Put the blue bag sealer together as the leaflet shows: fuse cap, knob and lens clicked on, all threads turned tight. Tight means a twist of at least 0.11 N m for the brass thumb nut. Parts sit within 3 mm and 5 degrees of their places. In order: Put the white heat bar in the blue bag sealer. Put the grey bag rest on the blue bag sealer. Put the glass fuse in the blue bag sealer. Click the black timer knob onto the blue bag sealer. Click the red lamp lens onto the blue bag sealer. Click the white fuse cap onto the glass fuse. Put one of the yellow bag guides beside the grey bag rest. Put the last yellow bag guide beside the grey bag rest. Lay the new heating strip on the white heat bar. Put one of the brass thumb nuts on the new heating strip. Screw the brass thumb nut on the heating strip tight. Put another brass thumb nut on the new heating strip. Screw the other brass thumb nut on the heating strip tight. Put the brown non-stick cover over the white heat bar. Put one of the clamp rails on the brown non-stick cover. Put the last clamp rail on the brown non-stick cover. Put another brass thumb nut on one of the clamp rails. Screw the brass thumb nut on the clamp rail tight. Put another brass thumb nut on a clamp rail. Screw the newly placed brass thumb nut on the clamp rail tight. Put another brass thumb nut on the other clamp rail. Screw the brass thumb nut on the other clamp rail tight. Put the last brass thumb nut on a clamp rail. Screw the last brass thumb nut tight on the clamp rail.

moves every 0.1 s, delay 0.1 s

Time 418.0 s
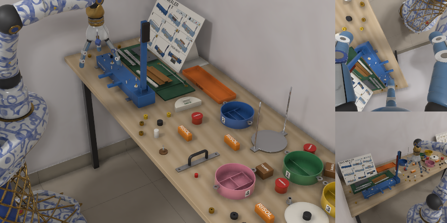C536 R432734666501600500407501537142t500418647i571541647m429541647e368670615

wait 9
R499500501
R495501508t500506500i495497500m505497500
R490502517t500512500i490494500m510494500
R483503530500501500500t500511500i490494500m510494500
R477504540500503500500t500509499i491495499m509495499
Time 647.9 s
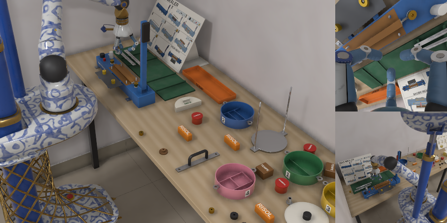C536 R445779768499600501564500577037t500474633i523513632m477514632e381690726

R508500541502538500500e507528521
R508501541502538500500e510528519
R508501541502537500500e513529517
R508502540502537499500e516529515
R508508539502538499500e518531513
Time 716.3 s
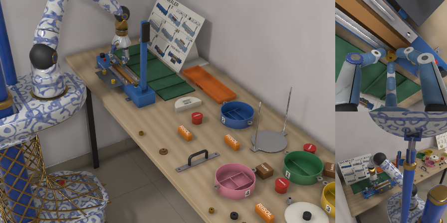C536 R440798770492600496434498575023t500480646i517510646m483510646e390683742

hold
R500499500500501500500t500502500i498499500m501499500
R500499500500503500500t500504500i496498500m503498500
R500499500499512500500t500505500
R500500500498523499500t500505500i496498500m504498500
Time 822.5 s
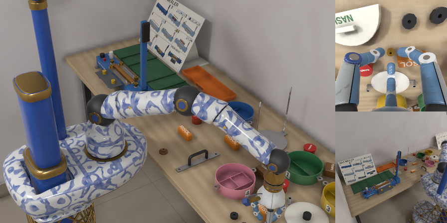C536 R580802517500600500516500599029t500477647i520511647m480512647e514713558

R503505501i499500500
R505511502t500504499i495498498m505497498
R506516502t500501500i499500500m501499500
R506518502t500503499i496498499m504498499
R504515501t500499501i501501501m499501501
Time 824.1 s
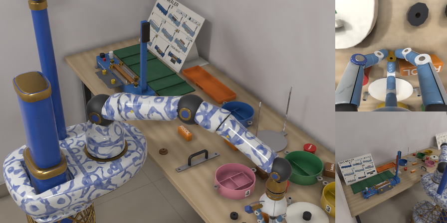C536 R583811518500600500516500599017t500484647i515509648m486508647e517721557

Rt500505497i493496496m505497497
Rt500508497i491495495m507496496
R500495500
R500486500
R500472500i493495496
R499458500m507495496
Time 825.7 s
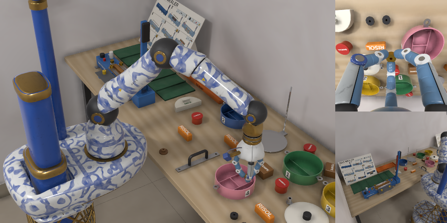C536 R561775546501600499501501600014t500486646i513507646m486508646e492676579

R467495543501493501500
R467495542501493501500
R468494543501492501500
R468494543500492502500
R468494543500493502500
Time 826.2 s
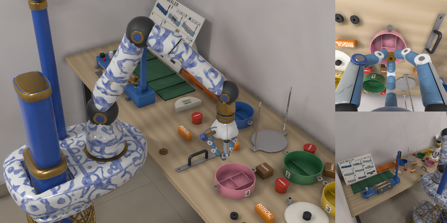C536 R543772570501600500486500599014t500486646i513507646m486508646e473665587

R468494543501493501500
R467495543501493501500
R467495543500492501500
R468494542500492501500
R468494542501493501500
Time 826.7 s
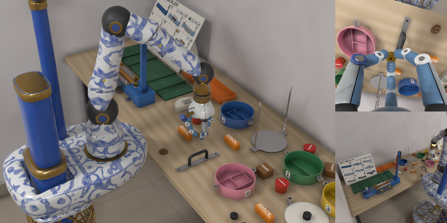C536 R525768593501600499472501596014t500486646i513507646m486508646e455660590

R468494542501493501500
R467494543501492501500i490495495m510494495
R466495542501492501500
R465496540501493501500
R463497538501493501500
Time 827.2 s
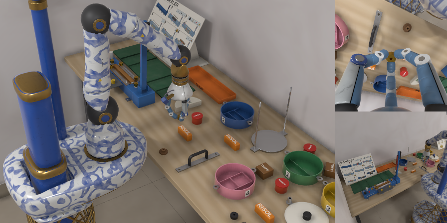C536 R506765616501600499459501591014t500486646i513508646m486508646e441659589

R460497537501493501500
R459498535501493501500
R458499532500492501500
R457499531501492501500
R456500531501493502500
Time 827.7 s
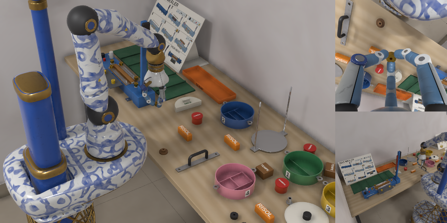C536 R483764635501600499447502585014t500486646i513508646m486508646e432660586

R455500531501493502500
R456500531501492501500
R456500531501492501500
R456500532501493501500i491493495
R459500535501493501500
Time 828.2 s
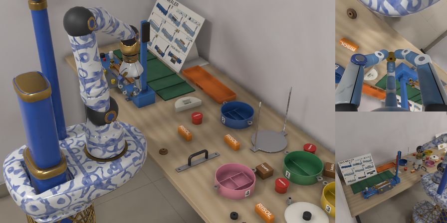C536 R458764652501600499435501576014t500486646i513508646m486508646e433660587

R464500540500492502500
R472501545500492502500
R481501550501493501500
R490500553501493501500
R499500554501492501500
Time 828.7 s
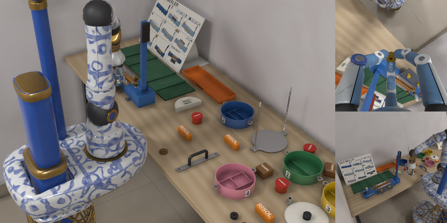C536 R443764675501600499425501567014t500486646i513507646m486508646e450662608

R505501555501492501500
R507501555501493501500
R507501555501493500500
R507501554502494500500
R507506553502494500500
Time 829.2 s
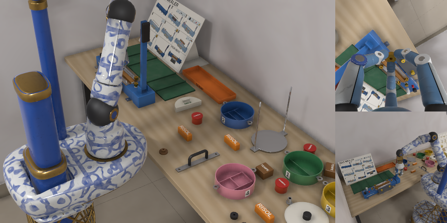C536 R445764705500600498417501555014t500486646i513507646m486508646e462675633

R507514551501495500500
R506527543501496500500
R504540531502497500500
R503546518502498500500
R502547508
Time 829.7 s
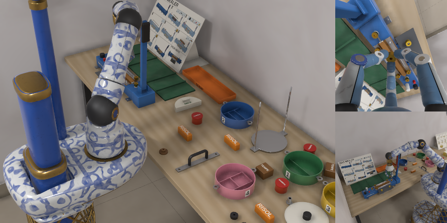C536 R448778727499600499413500549014t500486646i513507646m486508646e464692652

R501540503
R500527501
R500515499
Rt500508496i492495496m508494495
Rt500506497i494496498m507495497
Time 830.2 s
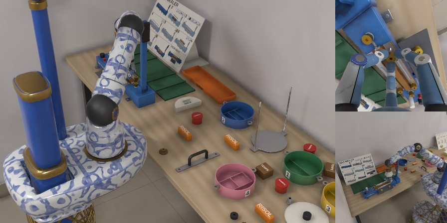C536 R448793729499600499413500548014t500486646i513507646m486508646e465697656

Ri494496497
hold
R500500500499499499500
R501501500499499498500
R501502500499500498500
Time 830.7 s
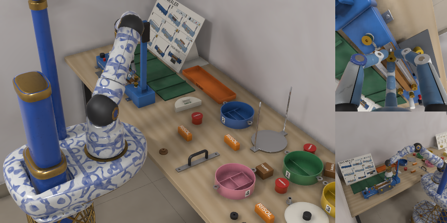C536 R448793729500600499412501548014t500485646i513508647m486508646e464698656

R500503499
R500504500
R500505500
R500505500
R500504499
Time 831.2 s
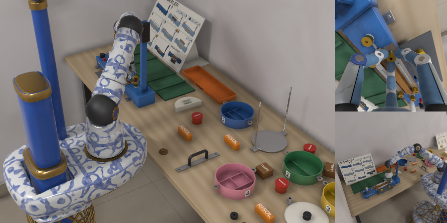C536 R449796729502600498412502548014t500485646i513508647m486508646e464699657

R500503499
R500503500
hold
hold
R499500501496500497500
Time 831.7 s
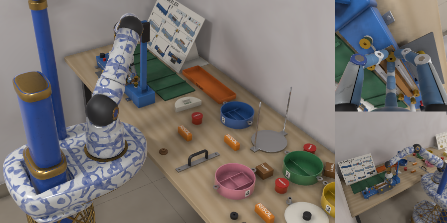C536 R449797728502600498412502548014t500485646i513508646m486508646e464699658

R499500501492500494500
R499500501495500495500
Rt500509496i492495496m509495495
Ri491495496m510495495
Rt500507497i494497498m507496497
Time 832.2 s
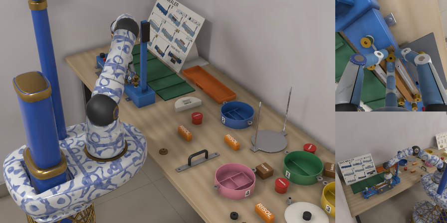C536 R448797729508599491413511548014t500485647i513507646m487507646e460703661

R500499500499502500500i494497497
R500499501500510499500
R500499501502520498500i494496497
R499498501503534497500
R500499501504545496500t500508496i492497496m506495496
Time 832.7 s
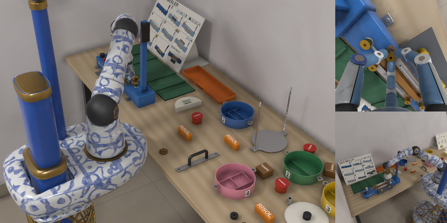C536 R448797729507599491426512567015t500485647i514507647m487508646e458702661

R500499501504550495500t500509496i491497496m507494496
R500498500504551495500t500511495i490497495m507494495
R500499500505551495500i490496496m508493495
R500499501505551495500
R500498501504551495500
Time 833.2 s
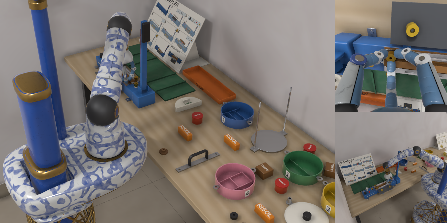C536 R448797729507599491514508599014t500485647i513507646m487507646e451700661

R500499500504552495500
R500499500505551495500
R500499500505551495500
R500499500505551495500
R500499500504551495500m511493494
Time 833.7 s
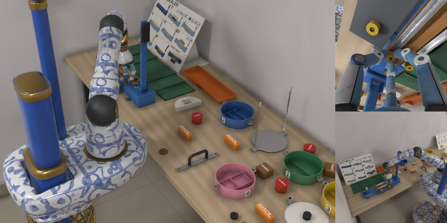C536 R448797729507599492591497542014t500485646i513507646m486508647e444699661

R500499500504551495500
R500499500504551495500
R500498500505551495500
R500499500505551495500
R500499500504551495500
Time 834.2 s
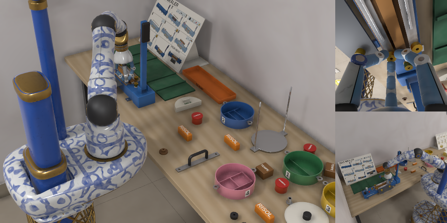C536 R448797729507599492584489447014t500486646i513508647m486508647e437699661

R500499500504548496500
R500499500502529497500i490494495m511491493
R499499500500509499500
hold
R500499499500500500500
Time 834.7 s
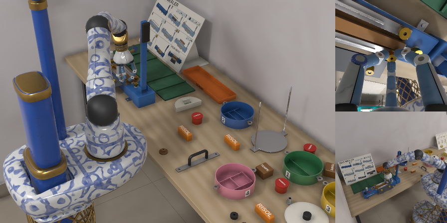C536 R448797729508599492542489410014t500487646i514507647m486509647e434700661

Rt500507497i489495494
hold
Rt500506497i492496496m508493495
Rt500502499i497499499m503498499
R499498499500497500500t500499500i501500500m500501500
R499498499499488500500i501501500m499501500
R499499499499477500500t500499500i501501500m498501500
R500500499498464501500t500498500i501501500m497501500
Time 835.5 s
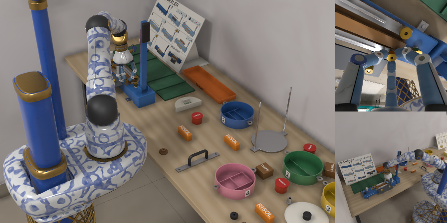C536 R448797729509599492554489417018t500485647i516508648m485510647e434699660

R500500499496454501500t500497500i503501500
R500500500495450501500t500497499i502501499
R500501500495449501500
R499501500494449500500t500499500
R499500500494449500500
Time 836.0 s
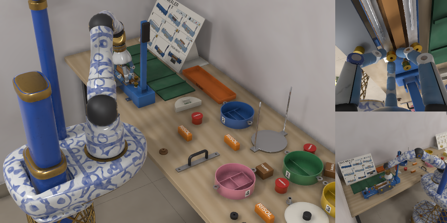C536 R448797729513599495599486492023t500481646i517510647m483510647e438697660

R499500500493449501500
R501500499492449502500e516499500
R500500500492450502500
R500500500492450502500
R500500500491450503500t500499500
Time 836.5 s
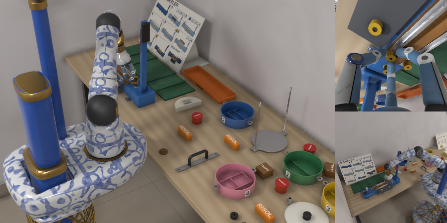C536 R448797729516599496561493579023t500481646i518510647m483510647e445697659

R500499500491450503500
R501499500491449502500
R500500500491449502500
R500501500491450503500
R500500500491450503500
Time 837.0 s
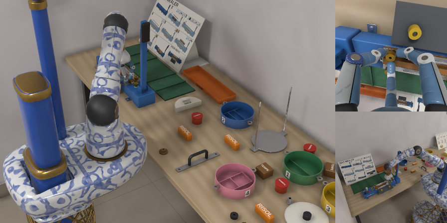C536 R448797729516599495468509594024t500480646i518510647m483510647e452699660

R500500500491450502500
R500500500491450502500
R500500500491449503500
R500500500492453503500
R500500500495471502500
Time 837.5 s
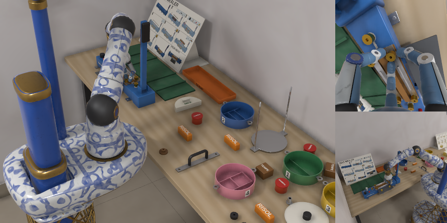C536 R448797729516599495404517524024t500480646i518510647m483510647e458701660

hold
hold
hold
hold
Rt500502500i497499500m502498500
R500500500501503499500t500505500i495498500m504497500
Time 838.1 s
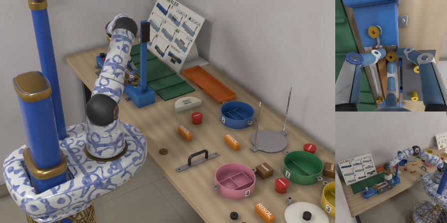C536 R448797729516599495402516508023t500480646i517510647m483510647e458702661

R500500500502512499500m504497500
R500499500504523499500t500505500i495497500m505497500
R499500500507538498500t500499500i500500499m505497500
R499500500509550497500t500501500i497499499m501499500
R500500500509555497500t500506498i493497497m504497497
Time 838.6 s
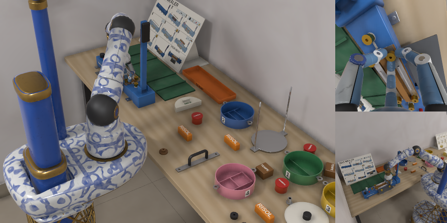C536 R448797729516599495422516561017t500482647i514508647m488508648e454700660

R501500499509556497500t500510496i490494496m508494495
R500499499509556497500t500511495i489493494m511492493
R499499499509557497500e490498500
R500499500510557496500m510491493
R500499500510556496500
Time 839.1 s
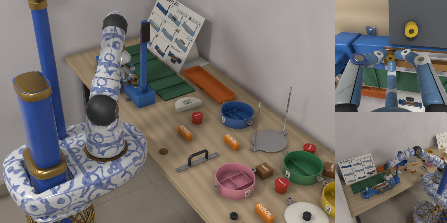C536 R448797729516599494520502598013t500484647i512508646m488508647e448699660

R499499499510556497500
R499499500509556497500
R499499500509556497500
R499499500510556496500
R499499500510556496500
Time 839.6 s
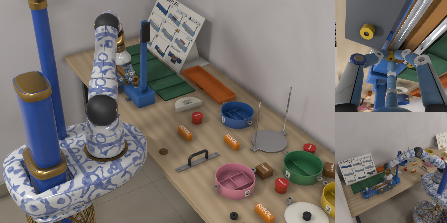C536 R448798729515599494595487527014t500485646i512509646m488509647e440698660

R499499500510556496500
R499499500509556496500
R499499500509556497500
R499500500510556497500i491491494m511489493
R499499500509552496500
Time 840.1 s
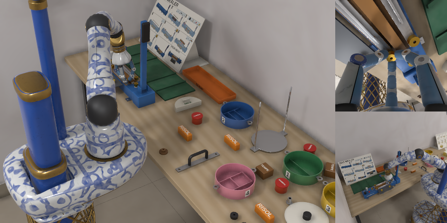C536 R448798729514599495566486426014t500486646i512509647m488509647e432698660

R499499500505532497500
R499500500502511499500
Rt500507497i489491493m509488493
hold
Rt500505498i491493495m507492496
R500499501t500502499i497498498m502497498
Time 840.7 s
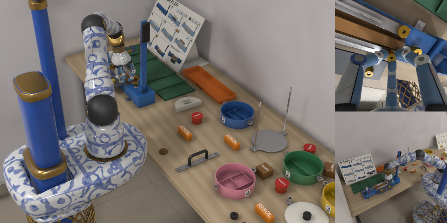C536 R448798728515599495541489410014t500485646i513509647m489509646e430698660

R500499501499496500500t500499500i501500500m499500500
R500499500498487500500i501500500m499500500
R500499500496477501500t500498500i502500500m499500500
R500500500494464502500t500497500i502500500m498501500
R500500500493454502500i503501499m498502499
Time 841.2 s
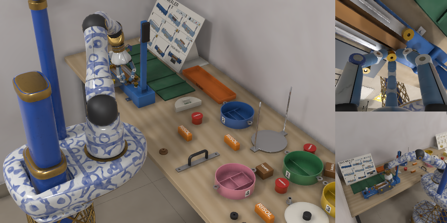C536 R448797729515599495570486430019t500483646i516510648m486510647e432698660

R500500499492450502500
R500500499492450502500i501501500
R500500500492450502500i501500500m498500500
R501499500492450502500
R500500500491450503500
